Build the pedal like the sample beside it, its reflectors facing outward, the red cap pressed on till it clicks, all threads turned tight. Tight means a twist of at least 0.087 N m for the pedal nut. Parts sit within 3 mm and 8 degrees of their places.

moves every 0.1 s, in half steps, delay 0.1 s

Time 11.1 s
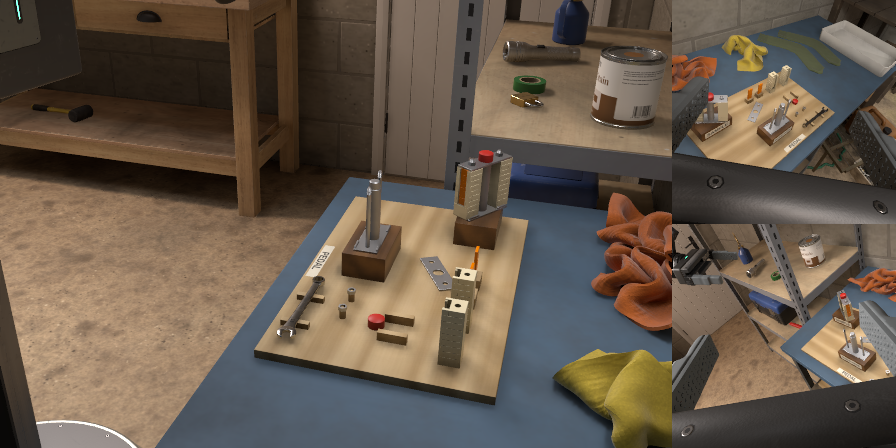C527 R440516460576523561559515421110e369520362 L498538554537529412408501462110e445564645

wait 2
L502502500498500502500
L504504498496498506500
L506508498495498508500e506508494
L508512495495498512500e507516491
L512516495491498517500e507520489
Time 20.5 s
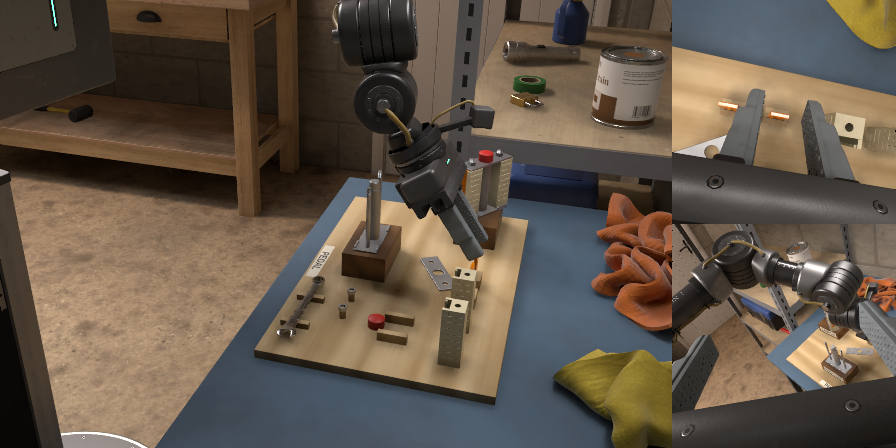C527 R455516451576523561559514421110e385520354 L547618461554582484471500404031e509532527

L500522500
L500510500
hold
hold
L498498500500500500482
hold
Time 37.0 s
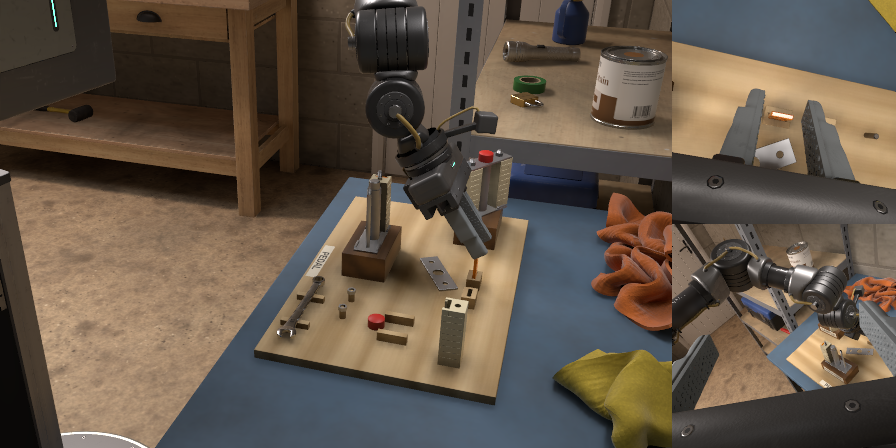C527 R455516451576523561559515421110e385520354 L550622471555582484471501404031e512537537

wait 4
L500500500500500500495
hold
hold
L500490500
L500478500
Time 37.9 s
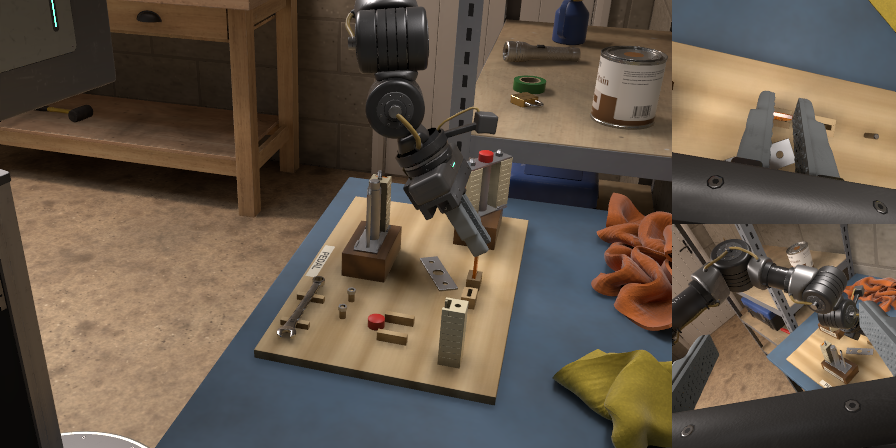C527 R455516451576523561559515421110e385520354 L550622471555582484471501404016e512537537

L500448498
L498422496
L490406479e491438485
L483412457e484438465
L473438424
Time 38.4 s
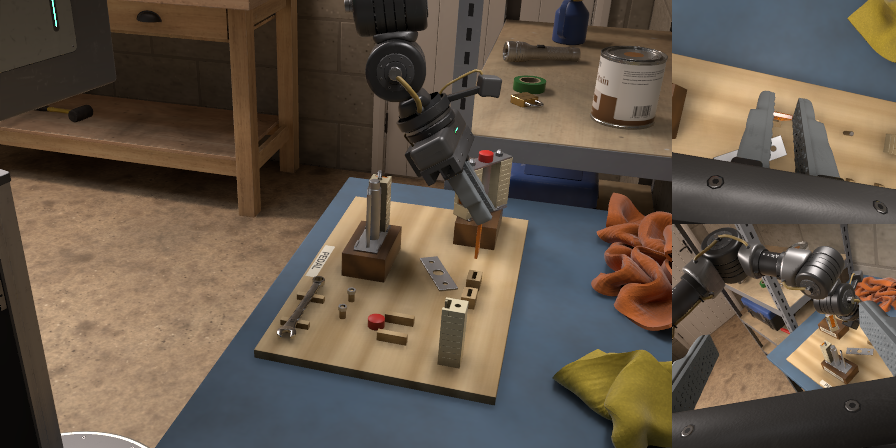C527 R455516451576523561559515421110e385520354 L550608470555582484471500404016e511528537

L463470400
L458490385
L458496381
L460500392
L466500412
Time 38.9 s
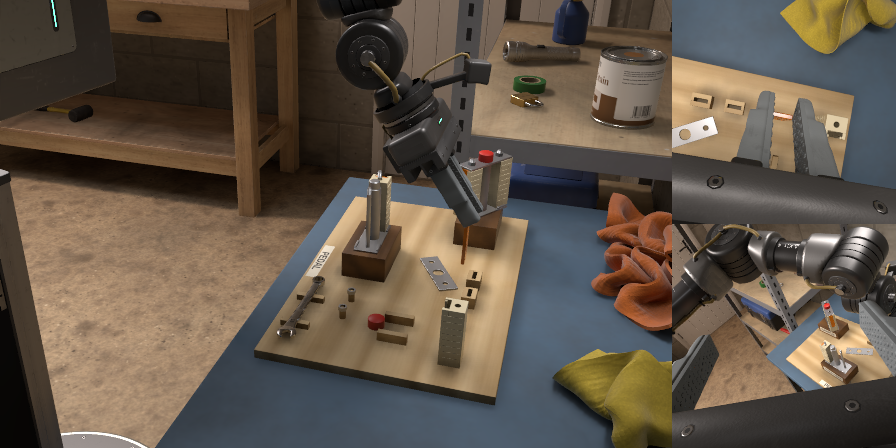C527 R456516451576523561559515420110e385520354 L541599445554583485472501404016e502523513

L476502442
L488504469
L497512490
L500518498
L500514502
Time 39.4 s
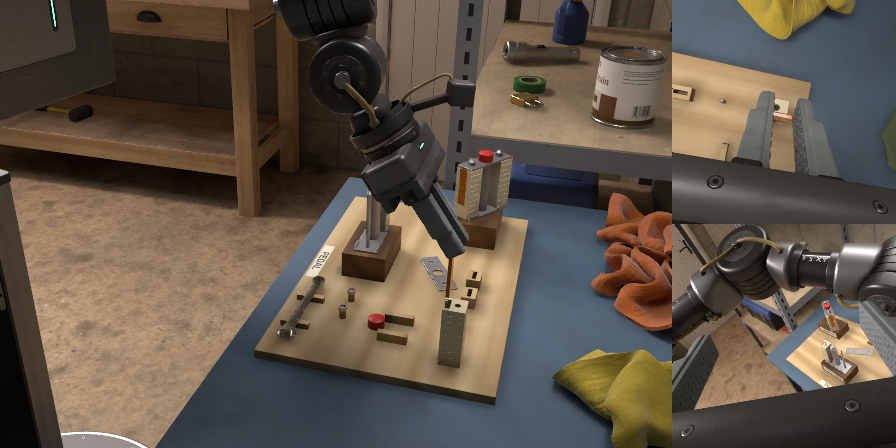C527 R455516451576523561559515421110e385520354 L535601431555582484472501404016e495526500

hold
L500500500
hold
hold
hold
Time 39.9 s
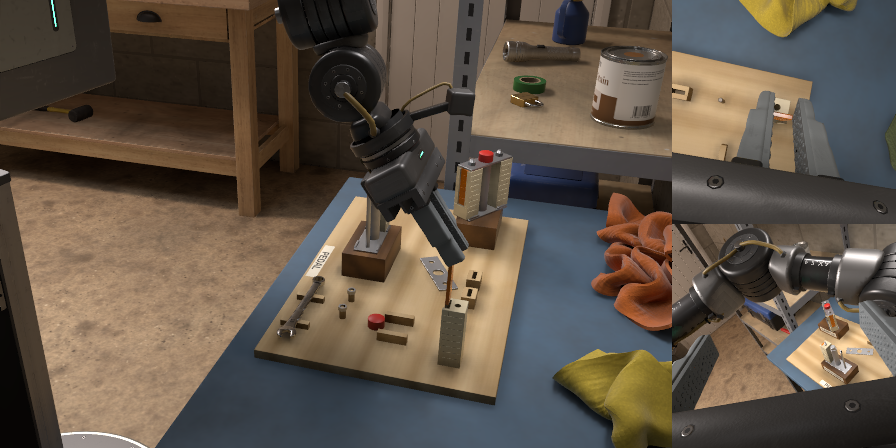C527 R455516451576523561559515421110e385520354 L535602431555582484471501404016e495527500

L502502502
L502506500
L500508500
L500508500
L500506500
L500506502
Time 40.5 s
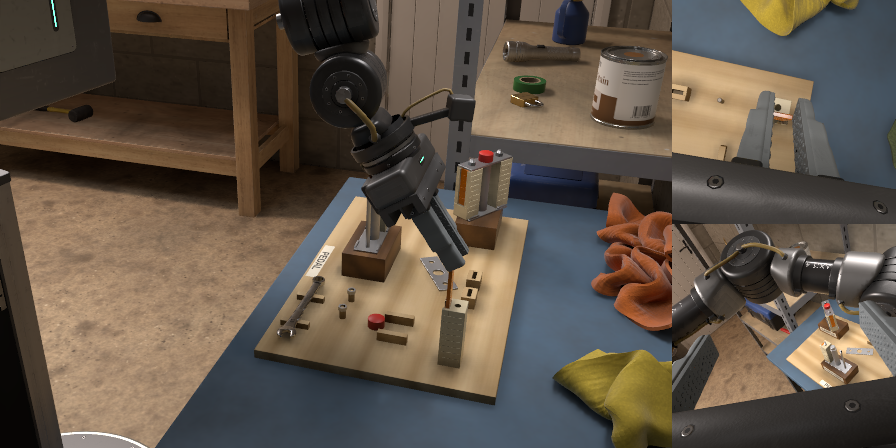C527 R455516451576523561559515421110e385520354 L536604431555582484471501404016e495528500

hold
hold
hold
L500502500
L500508500
L500524500
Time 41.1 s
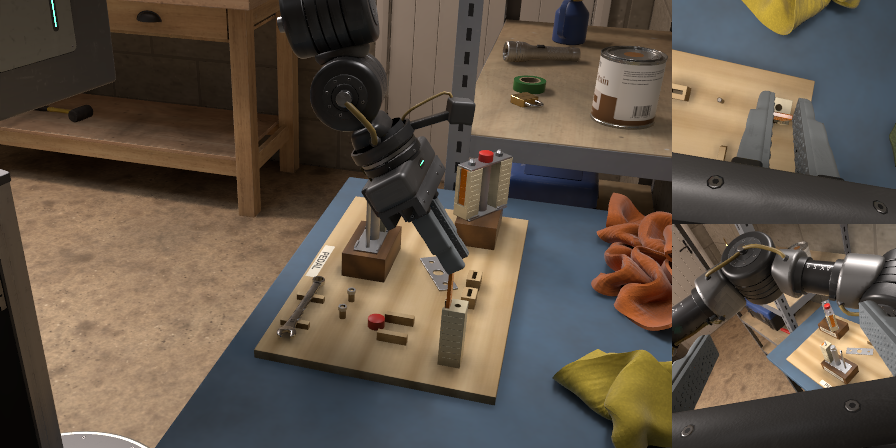C527 R455516451576523561559515421110e385520354 L536605431555582484471501404016e495529500

L500536500
L500542500
L500540500
L498530500
L498516500
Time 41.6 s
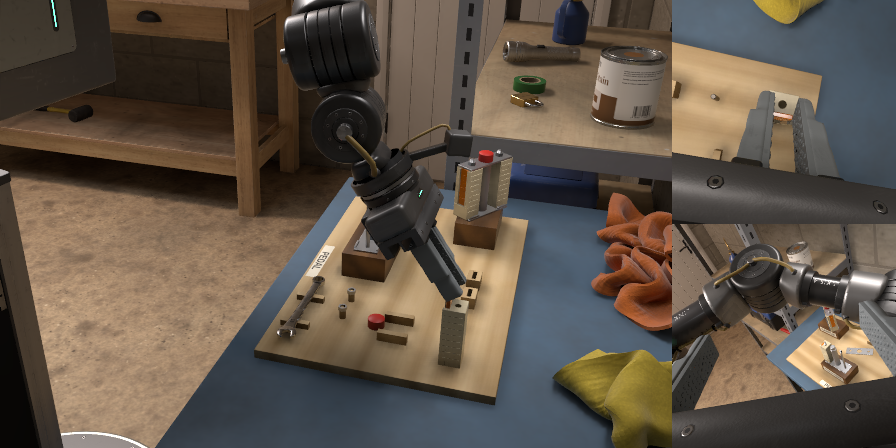C527 R455516451576523561559515421110e385520354 L536614431554582485471501404016e495535499

L500506500
L500502500500502500522
hold
L500500502500500500500
hold
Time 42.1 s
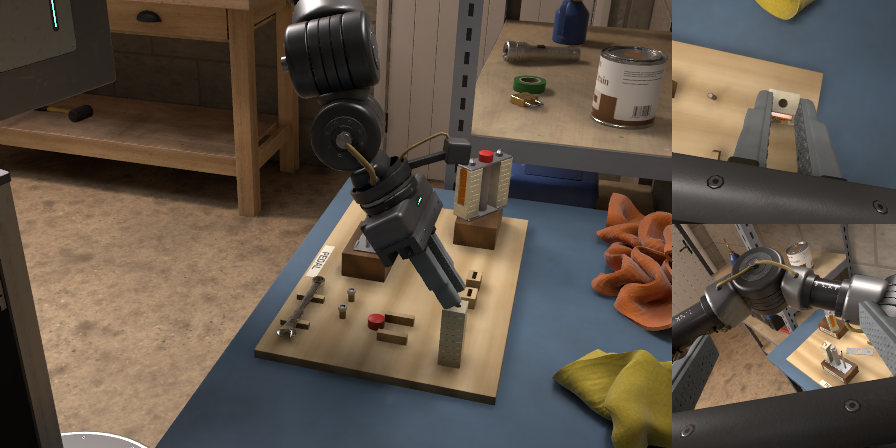C527 R455516451576523561559515421110e385520354 L536616431554582484471501404026e495536499

hold
hold
hold
hold
hold
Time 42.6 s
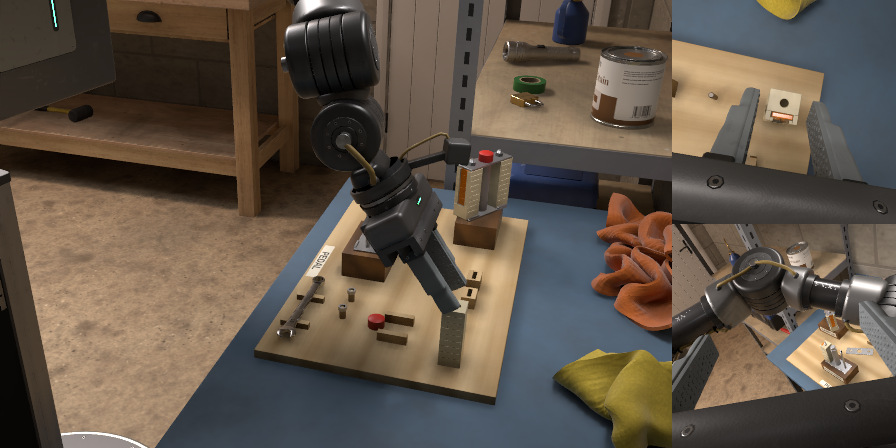C527 R455516451576523561559515421110e385520354 L536616431554582484471501404038e495536499

L500500500500500502500
L502504498500500506500
L506508498501500510500
L506518498503498512500
L506524498503498510500
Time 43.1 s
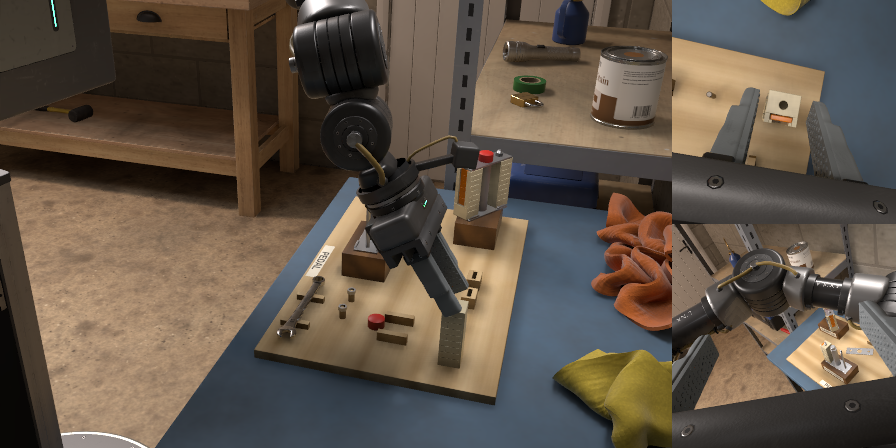C527 R455516451576523561559515421110e385520354 L536617431550585485471500404038e495537499

L502524498
L500514500
hold
L500500502
hold
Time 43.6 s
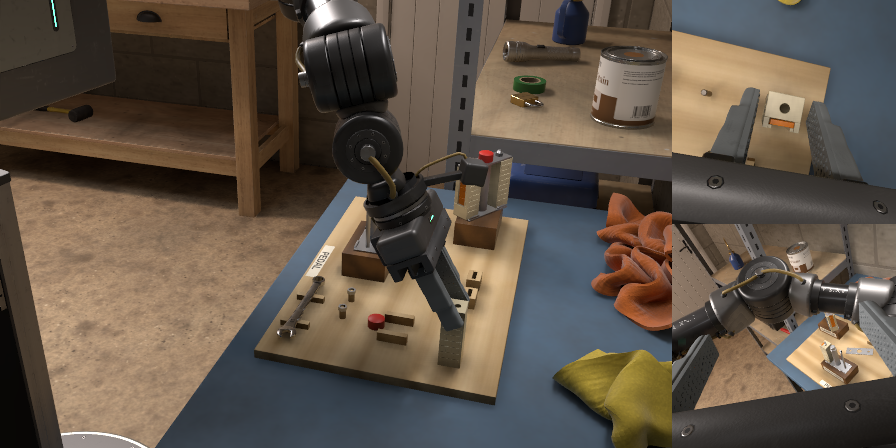C527 R455516451576523561559515421110e385520354 L537621431548587486472500404038e494540497

L500500500500500500483
hold
hold
L500500500
hold
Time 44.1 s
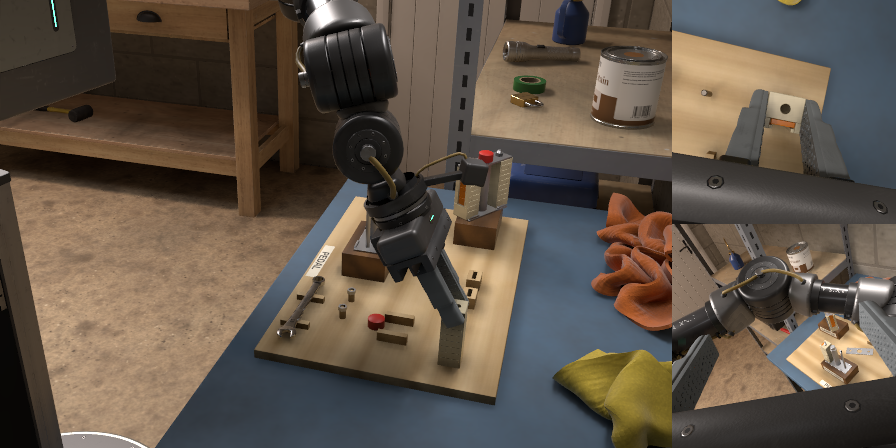C527 R455516451576523561559515421110e385520354 L537621431548587486472500404026e494540497

hold
L500500500500500500494
hold
hold
L500492500
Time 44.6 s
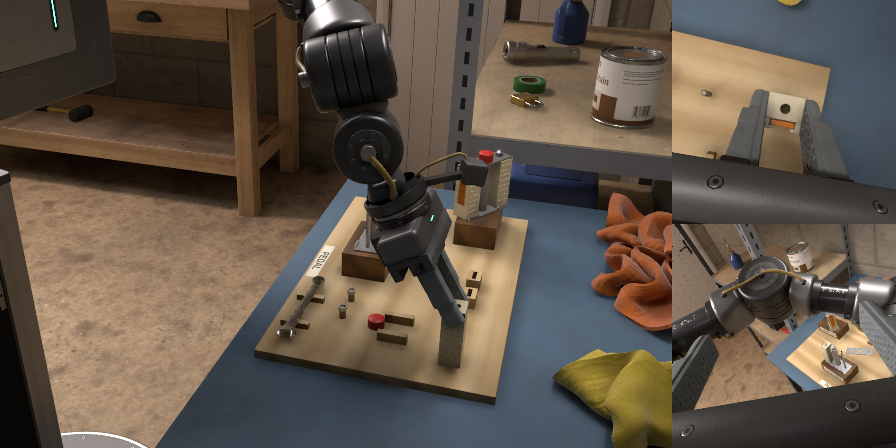C527 R455516451576523561559515421110e385520354 L537621431548587486472500404026e494540497

L500478500
L500448502e502460502
L498418504500496500500
L493394519500484500500
L485386537500468500500e490420505
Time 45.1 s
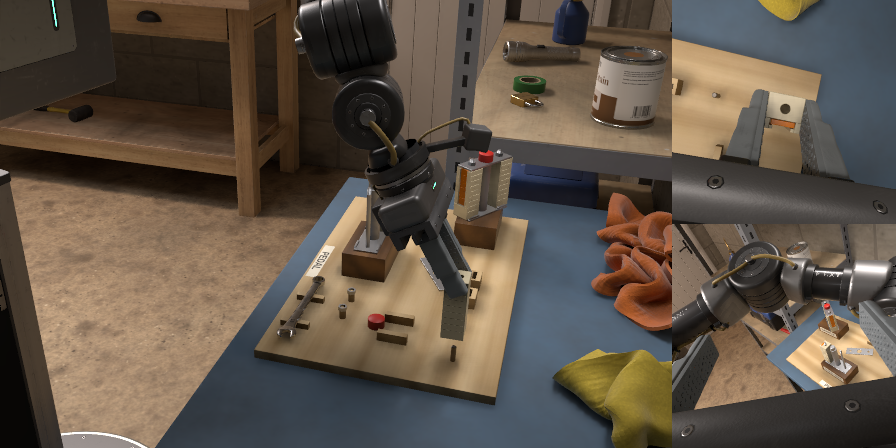C527 R456516451576523561559515421110e385520354 L537609431548587487474500403026e494533497

L474394564500444500500e476406494
L464406587500424500500e463400489
L455438601502410500500e455414483
L451466608502404502500e454432479
L451488610502402502500e461448483
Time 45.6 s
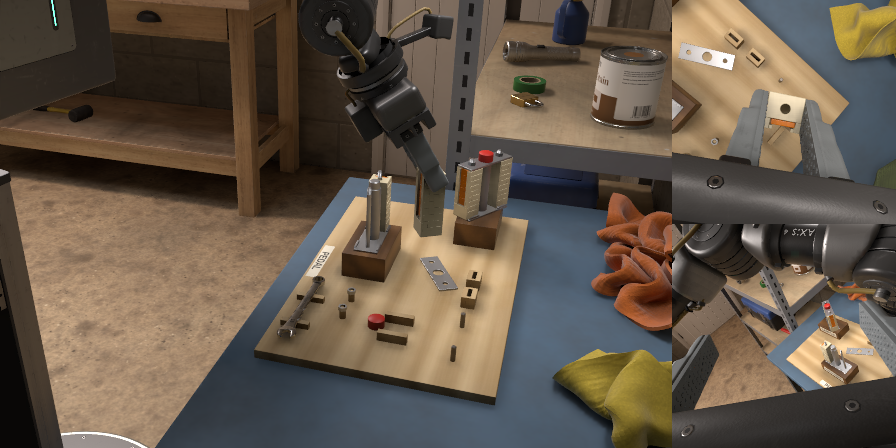C527 R455516451576523561559515421110e385520354 L528587450548587514531499405026e488511497

L451496608502404500500e471460492
L449500604502406500500e484470501
L451500596500412500500e497474514
L461500575500430502500e505482518
L472502552500450502500e505486516
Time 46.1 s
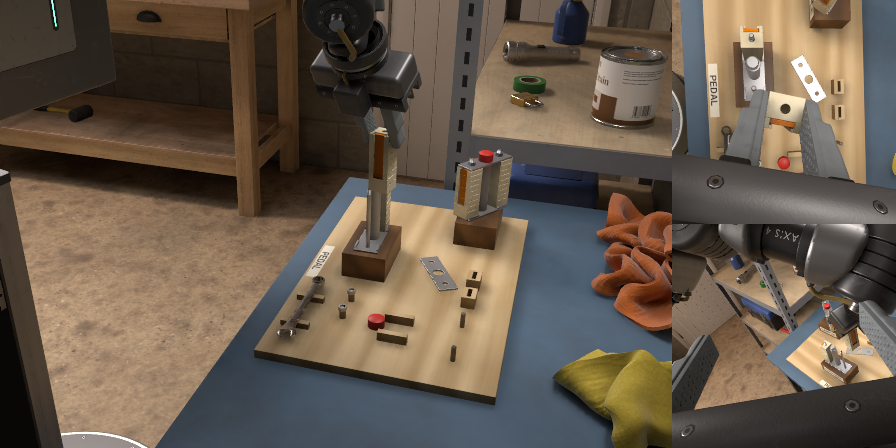C527 R455516451576523561559515421110e385520354 L516586475523587544589499455026e483500497

L484504527500472502500e500492506
L493506513500488500500e498494500
L498510502e498500496
L498512500e498502494
Le498502494
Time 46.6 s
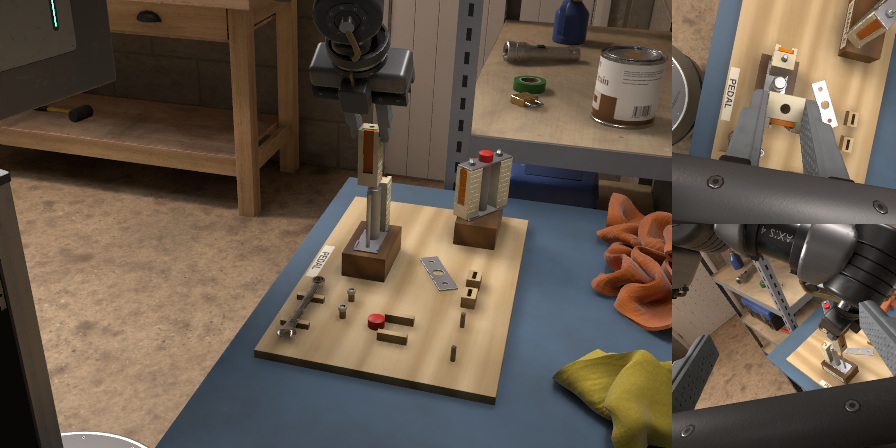C527 R455516451576523561559515421110e385520354 L513588480514587547596499472026e483498499

L500502500500500500500
hold
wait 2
L500502502
L500504502e496496496
L500506502e491494493
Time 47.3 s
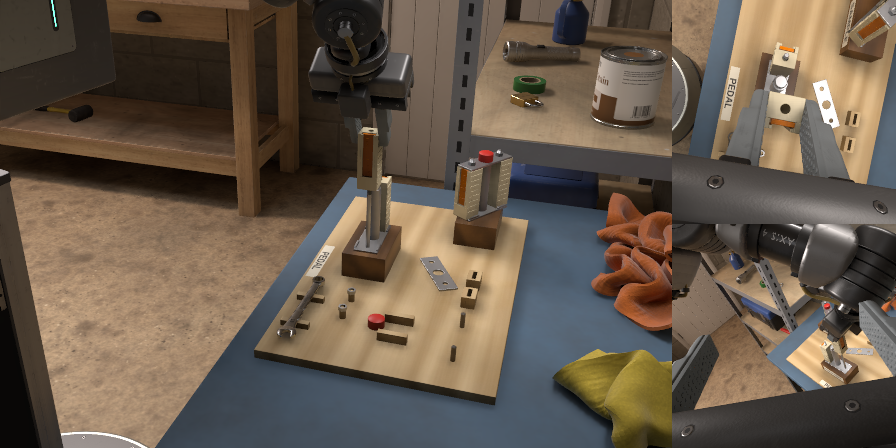C527 R455516451576523561559515421110e385520354 L513589481514587548596500472026e483498498

L500506500e493498492
L498508500e498502494
L498508500
L500506500
hold
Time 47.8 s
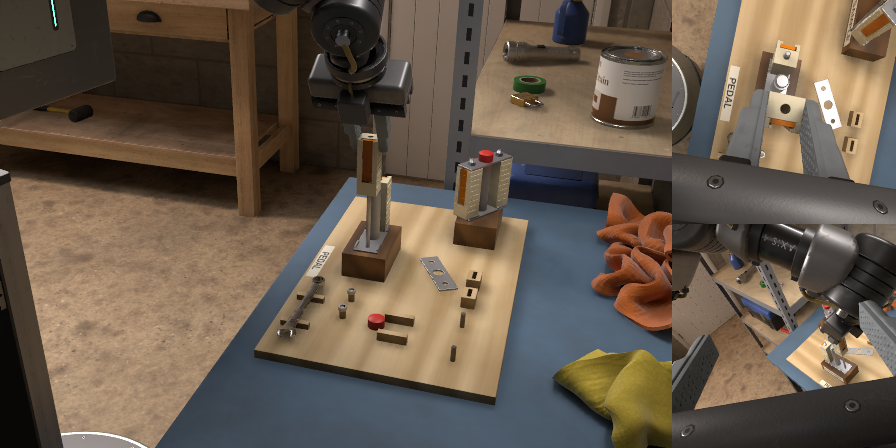C527 R455516451576523561559515421110e385520354 L513591480514587548596500472026e482498497

hold
hold
L498504502
L500514502
L500532500
L500546500
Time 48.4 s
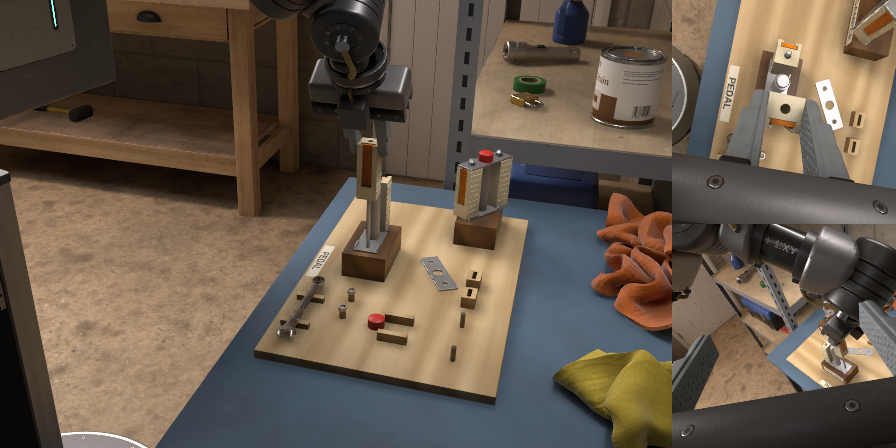C527 R455516451576523561559515421110e385520354 L513593481514587548596500472026e482499497

L498556500
L500558500
L500558500
L500554500500500500500
L498538500
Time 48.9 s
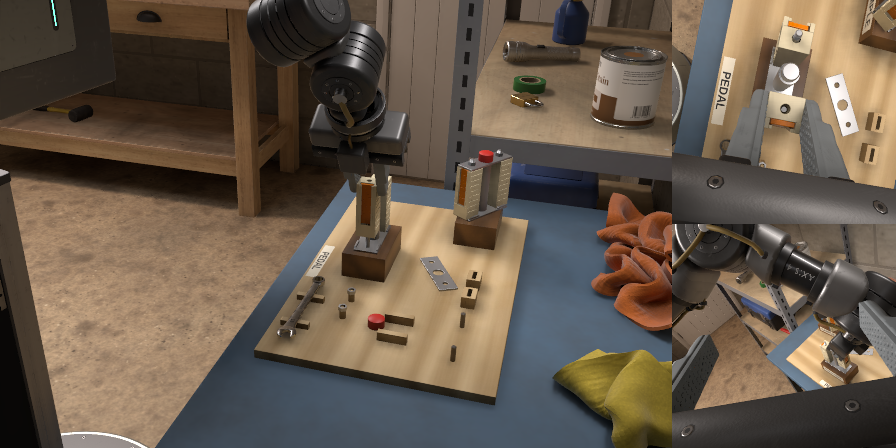C527 R455516451576523561559515421110e385520354 L513607481514587548596500472026e486508495

L500522500
L500508500
L500502500500500500515
hold
hold
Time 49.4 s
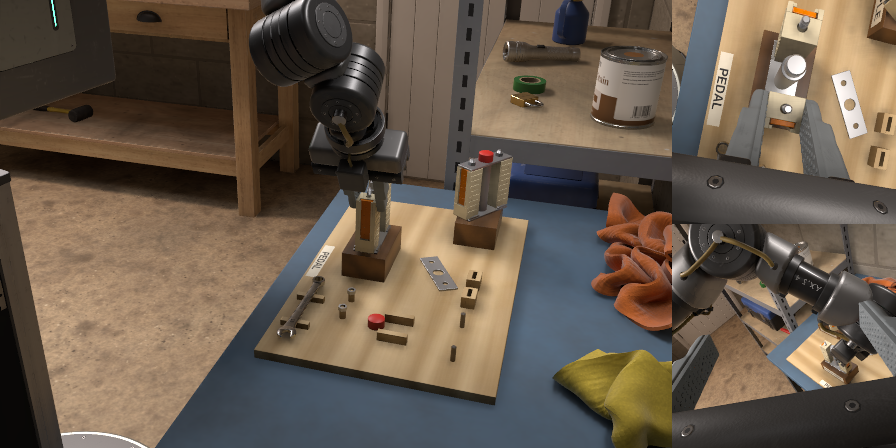C527 R455516451576523561559515421110e385520354 L513611480514587548596500472027e487513494

hold
hold
hold
L500490502
L500476502500504500500
L506452500498518500500e489452511
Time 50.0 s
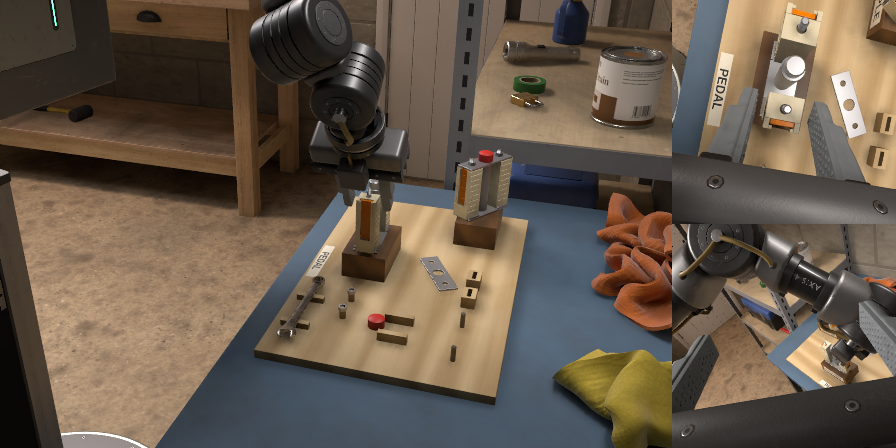C527 R455516451576523561559515421110e385520354 L513610481514587548596500472041e487513494

L514436499496534502500e485432521
L526446498494558502500e501438538
L534466496494578504500e524458560
L538488495494590506500e543478575
L540496493495596508500e552492589
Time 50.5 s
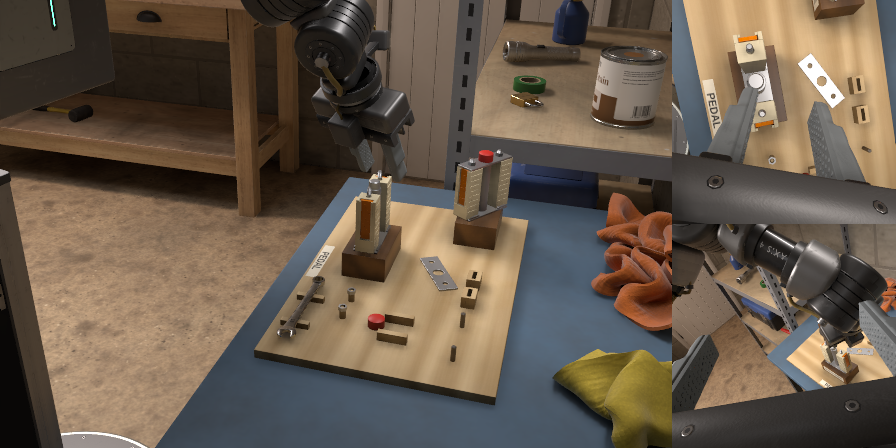C527 R455516451576523561559514421110e385520354 L519599480531589534573500432041e487500502

L538502493495596508500e557504598
L534502492497596508500e560518606
L530502492497596508500e558532610
L530508494499596510500e550534607
L530522494501596510500e543546597
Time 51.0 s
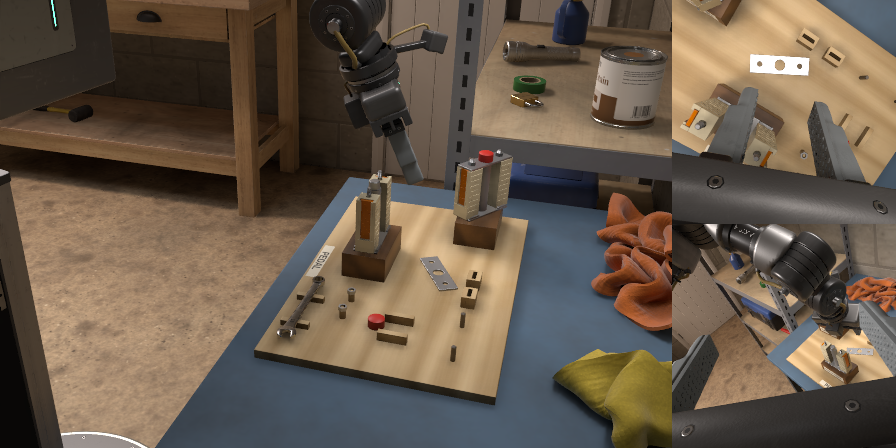C527 R455516451576523561559515421110e385520354 L527599478538592499497500400041e501502527

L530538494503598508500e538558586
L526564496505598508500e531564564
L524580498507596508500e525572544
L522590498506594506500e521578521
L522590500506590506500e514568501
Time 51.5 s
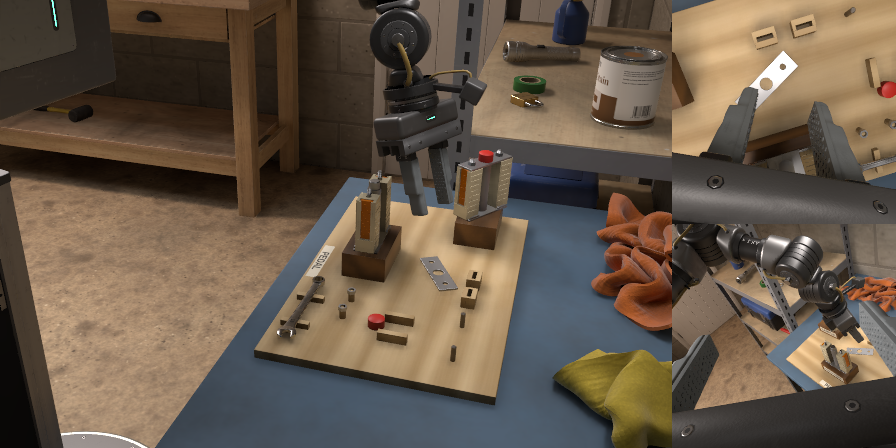C527 R455516451576523561559515421110e385520354 L534613477519595477423500436041e510516546

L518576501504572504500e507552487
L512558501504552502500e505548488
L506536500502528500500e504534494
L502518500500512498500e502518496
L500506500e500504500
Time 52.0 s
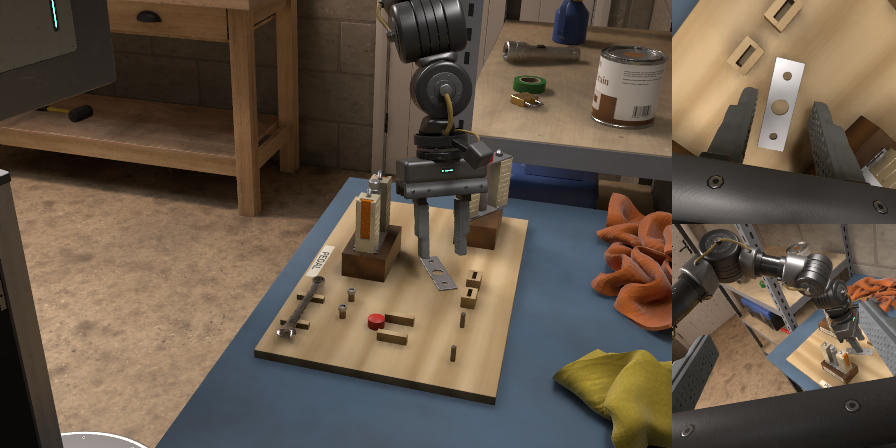C527 R455516451576523561559515421110e385520354 L538629477505597474402500479041e512530544

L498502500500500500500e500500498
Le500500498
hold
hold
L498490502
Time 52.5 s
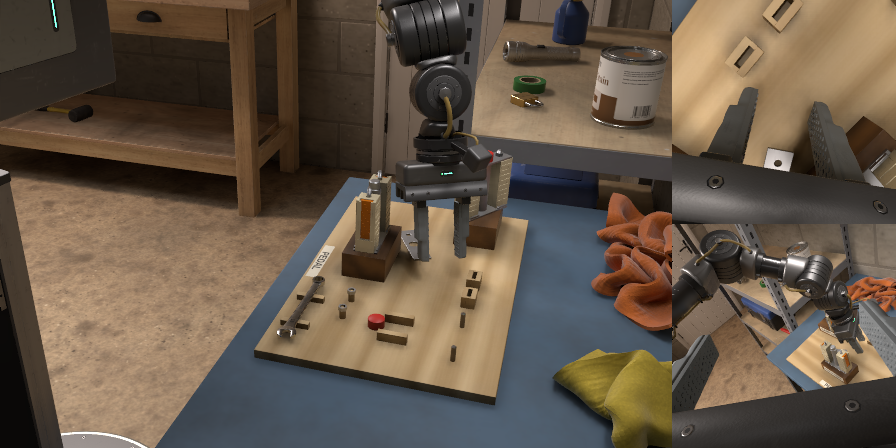C527 R455516451576523561559515421110e385520354 L538629477505597474402500479041e512531544

L498478506
L495452514498500500500
L492430527496500498500
L489418541494500498500
L486424553494500498500
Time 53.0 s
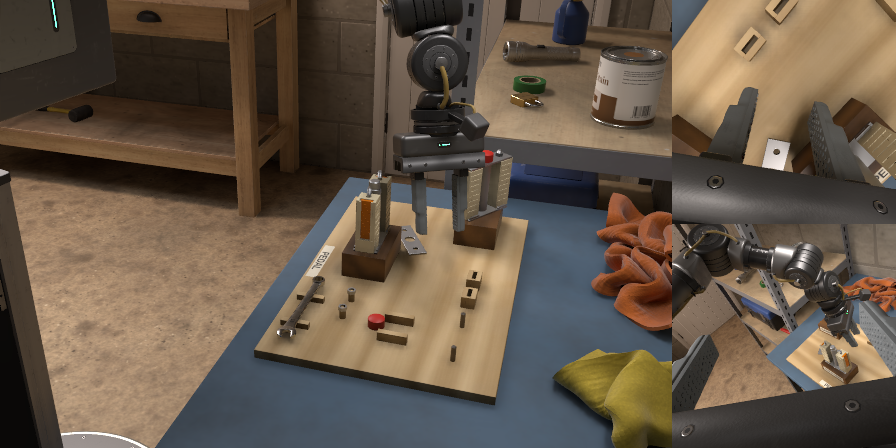C527 R455516451576523561559515421110e385520354 L537618480506596473402500479041e512525550

L482448563492502499500
L479476568492502499500
L478502566492502501500
L482518559494500500500
L487546547494500500500
